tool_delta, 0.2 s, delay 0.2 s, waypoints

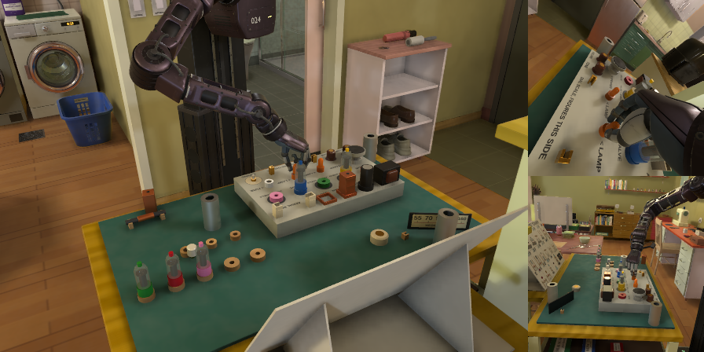R 62 552 1033, -1 100 1, 99 0 12, 9, tips 13 28 105, 20 49 105, 5 51 106, -8 34 56, -18 33 50. Base. Camera 640, -2 49 87, 100 4 0

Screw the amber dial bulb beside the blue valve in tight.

R500501500499499589491t501502500i500500500m500497499r500500500l501500499 B500500500
